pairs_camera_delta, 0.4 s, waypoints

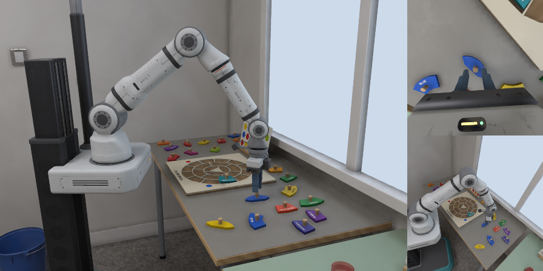R 195 188 1294, 2 96 26, 44 -24 87, 30. Base. Camera 575, -2 -96 -26

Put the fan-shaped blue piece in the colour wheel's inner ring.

position x=+2 y=+28 z=+7 | base forward=+0 left=+0 turn_left=+0.0
